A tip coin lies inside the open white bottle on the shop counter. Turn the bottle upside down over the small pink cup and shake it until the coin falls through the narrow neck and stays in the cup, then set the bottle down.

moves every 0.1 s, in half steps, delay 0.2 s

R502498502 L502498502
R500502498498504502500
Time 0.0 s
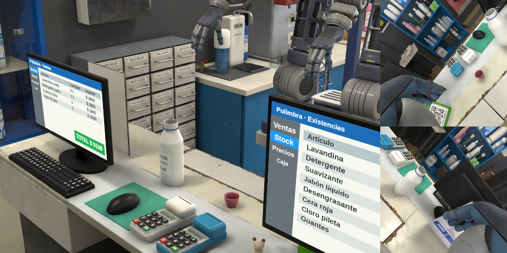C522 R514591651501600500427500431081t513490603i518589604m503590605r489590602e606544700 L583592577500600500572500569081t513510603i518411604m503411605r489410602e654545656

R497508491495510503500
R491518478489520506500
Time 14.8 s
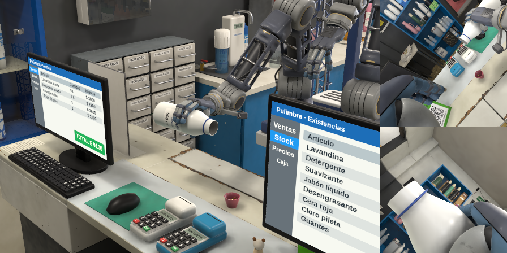C522 R494627565459558429449421465050t513509604i517572605m503571605r490570602e572561635 L583592576500600500573500569081t513510603i518411604m503411605r489410602e654545656

R474502524455502450500
R476506522455502450500e463510504
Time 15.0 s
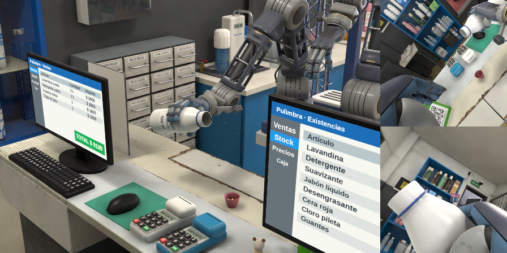C522 R492626567467553422438426476050t513509604i517572605m503571605r490570602e570561636 L583592576500600500572500569081t513510603i518411604m503411605r489410602e654545656

R478510521453502450500e464514500
R481516519453502450500e462516500
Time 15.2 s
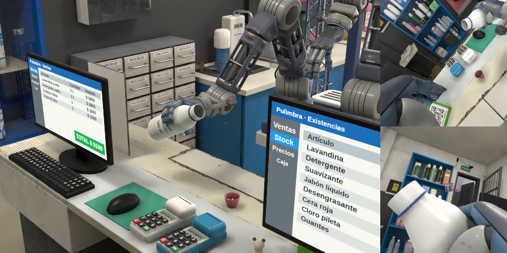C522 R489627569475545414424436489050t513509604i517572605m503571605r490570602e565561637 L583592576500600500572500569081t513510603i518411604m503411605r489410602e654545656

R483520517455502450500t501508500r500497500
R486526514453502450500
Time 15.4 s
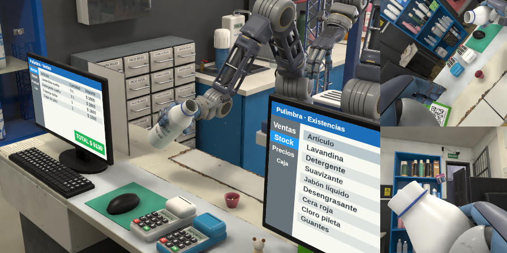C522 R486628571483529406411454502050t512509604i517572605m503571605r490570602e559564637 L583592576500600500572500569081t513510603i518411604m503411605r489410602e654545656

R488534512453502452500
R490546511456502456500
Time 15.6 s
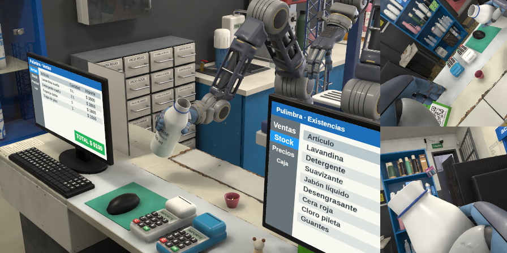C522 R485631573486515402404473509050t513509604i517572605m503571605r490570602e554566637 L583592576500600500572500569081t513510603i518411604m503411605r489410602e654545656

R492556509464502462500
R495560507478500476500
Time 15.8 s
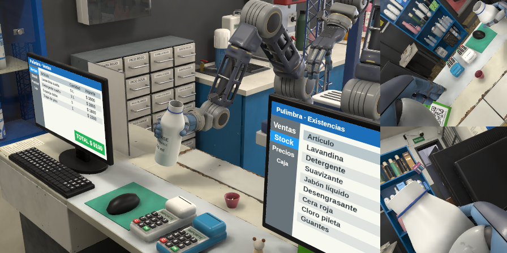C522 R483636574487500401401492513050t513509604i517572605m503571605r489570602e549570636 L583592576500600500572500569081t513510603i518411604m503411605r489410602e654545656

R499554504e476544474
R502536500
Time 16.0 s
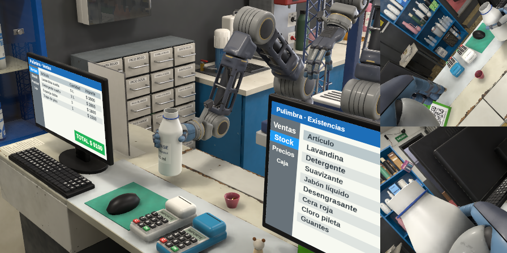C522 R483642575486492401401503514050t513509604i517572605m503571605r489570602e544575634 L583592576500600500572500569081t513510603i518411604m503411605r489410602e654545656

R502518500
R502506502
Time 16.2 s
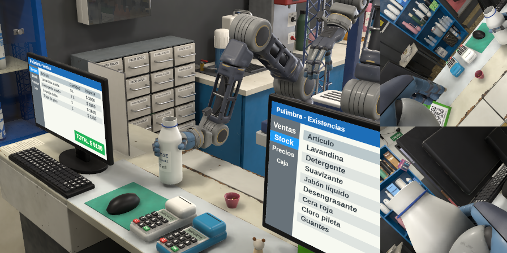C522 R483647574486491401401503513050t513509604i517572605m503571605r489570602e543578632 L583592576500600500572500569081t513510603i518411604m503411605r489410602e654545656

hold
hold
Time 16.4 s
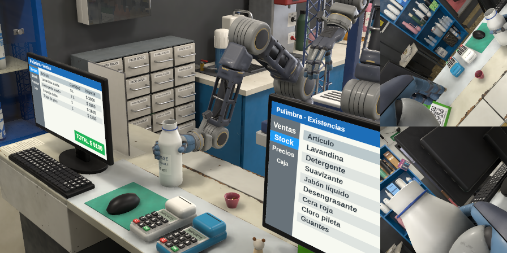C522 R483648574486491401401503513051t514508604i518573605m503571605r489570602e543579632 L583592576500600500572500569081t513510603i518411604m503411605r489410602e654545656

Rt500504500i500497500r500499500
Rt499500500i499500500r499500500
Rt500498500i500502500m500502500r500502500
Rt500496500i500504500m500505500r500504500
Rt500490500i500510500m500511500r500511500
Rt499483499i500514499m500515500r500516500
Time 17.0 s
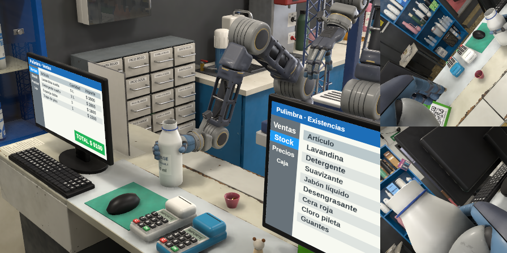C522 R483648574486491401401503513054t514506604i518574605m503571605r489572602e543579632 L583592576500600500572500569081t513510603i518411604m503411605r489410602e654545656

Rt499486499i500510499
Rt499494500
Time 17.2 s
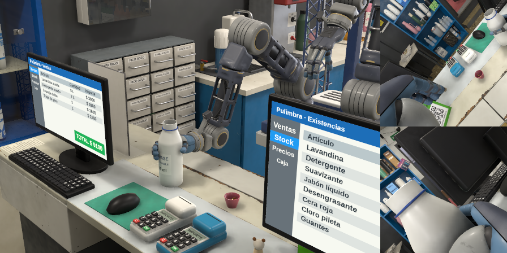C522 R483648575486492401401503513073t513497604i518583605m503581606r489582602e543579631 L583592576500600500572500569081t513510603i518411604m503411605r489410602e654545656

hold
Ri500500501
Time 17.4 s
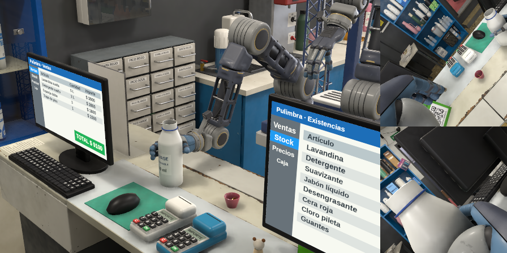C522 R483648575486492401401503514081t513490603i518588604m503587605r489588602e543579631 L583592576500600500572500569081t513510603i518411604m503411605r489410602e654545656

hold
hold
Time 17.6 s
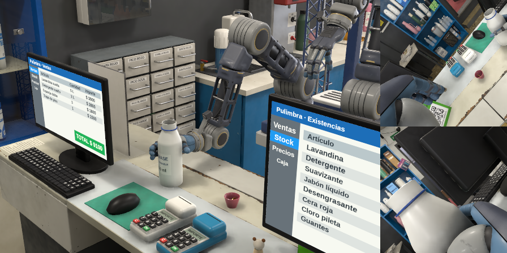C522 R483648575486492401401503514081t513490603i518588604m503587605r489588602e543579631 L583592576500600500572500569081t513510603i518411604m503411605r489410602e654545656

R502498511t500499500i500501500m500502500r500502500
R502498523
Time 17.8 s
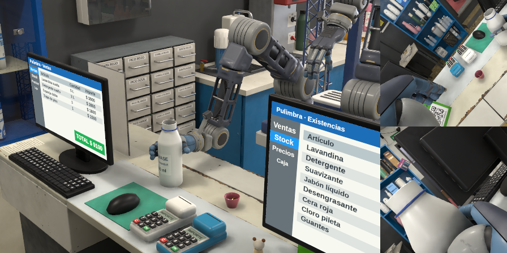C522 R483648575486492401401503514081t512490603i518588604m503587605r489588602e543579632 L583592576500600500572500569081t513510603i518411604m503411605r489410602e654545656

R502492539m500502500
R503486555
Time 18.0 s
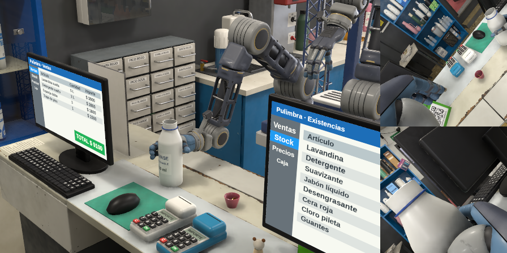C522 R483648577486492401401503514081t513490603i518590604m503589605r489590602e542579632 L583592576500600500572500569081t513510603i518411604m503411605r489410602e654545656

R505474568
R509462570
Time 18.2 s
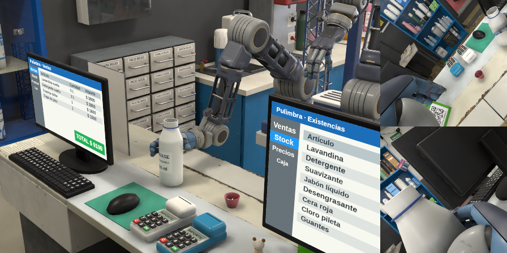C522 R483647583486492401401503514081t512490603i518589604m503589605r489590602e542577635 L583592576500600500572500569081t513510603i518411604m503411605r489410602e654545656

R509450566
R509444556
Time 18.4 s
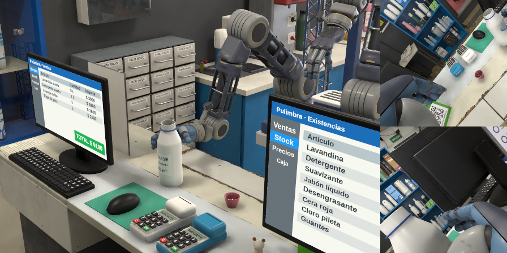C522 R484643590486492401401503514081t512490603i518589604m503590605r489590602e542572639 L583592576500600500572500569081t513510603i518411604m503411605r489410602e654545656

R508454540
R506470523
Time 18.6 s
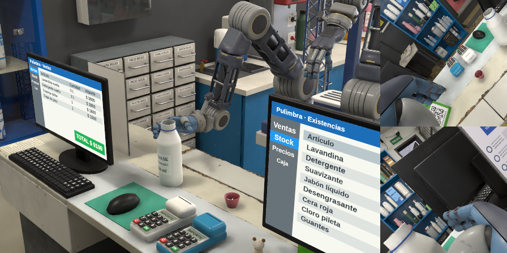C522 R485637596486492401401503514081t512490603i518589604m503590605r489590602e545567645 L583592577500600500572500569081t513510603i518411604m503411605r489410602e654545656

R504486511
hold
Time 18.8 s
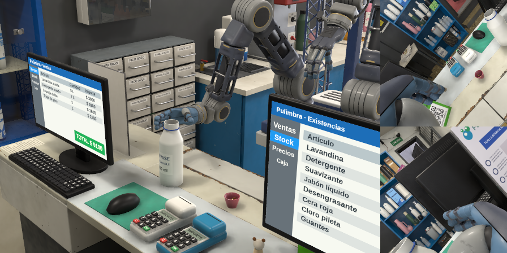C522 R485634599486492401401503514081t512490603i518589604m503590605r489590602e546564648 L583592576500600500572500569081t513510603i518411604m503411605r489410602e654545656

R502498502
hold
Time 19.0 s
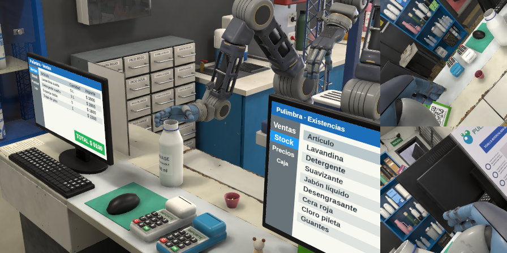C522 R485633599486492401401503513081t512490603i518589604m503590605r489590602e546564648 L583592576500600500572500569081t513510603i518411604m503411605r489410602e654545656

hold
hold
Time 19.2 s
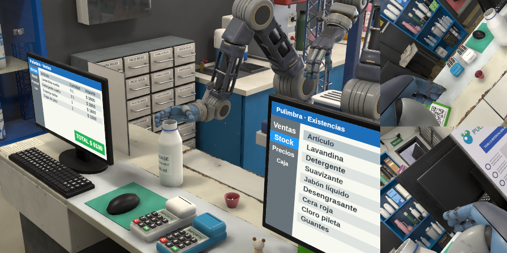C522 R485633599486492401401503513081t512490603i518589604m503590605r489590602e546564648 L583592577500600500573500569081t513510603i518411604m503411605r489410602e654545656

hold
hold
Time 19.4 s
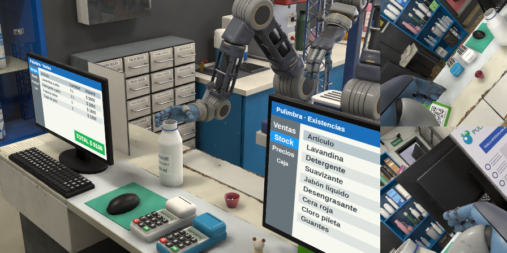C522 R485633599486492401401503513081t512490603i518589604m503590605r489590602e546564648 L583592577500600500573500569081t513510603i518411604m503411605r489410602e654545656

hold
hold
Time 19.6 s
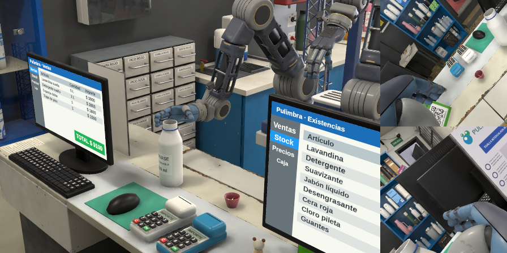C522 R485633599486492401401503513081t512490603i518589604m503590605r489590602e546564648 L583592577500600500573500569081t513510603i518411604m503411605r489410602e654545656

hold
hold
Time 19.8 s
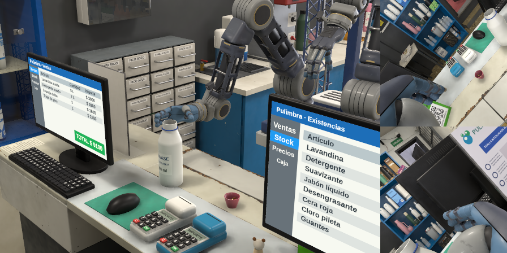C522 R485633599486492401401503513081t512490603i518589604m503590605r489590602e546564648 L583592577500600500573500569081t513510603i518411604m503411605r489410602e654545656

hold
hold
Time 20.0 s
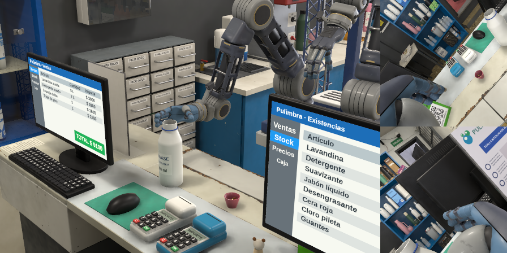C522 R485633599486492401401503513081t512490603i518589604m503590605r489590602e546564648 L583592577500600500573500569081t513510603i518411604m503411605r489410602e654545656

hold
hold
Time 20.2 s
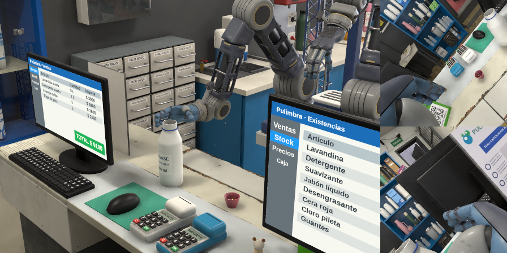C522 R485633599486492401401503513081t512490603i518589604m503590605r489590602e546564648 L583592577500600500573500569081t513510603i518411604m503411605r489410602e654545656

hold
hold
